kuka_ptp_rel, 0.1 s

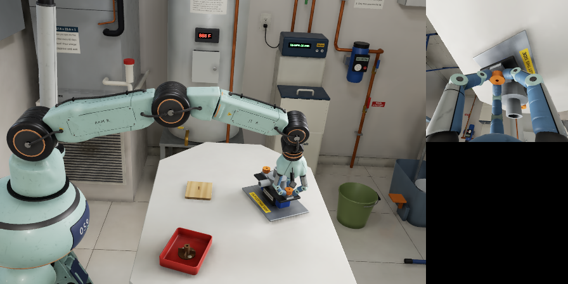R joints -5 63 37 14 67 -145, 714 122 94, 10 24 -97, -83 56 5, 22, tips 0 -19 146, 18 10 146, -16 9 146. Torso joints 302. Base. Camera 474 -980 807, -1 89 -45, 100 4 5

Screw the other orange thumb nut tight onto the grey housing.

PTP_REL {A1 -0.04, A2 0.31, A3 -0.67, A4 -0.16, A5 0.52, A6 11.27}
GRIP(7.2)
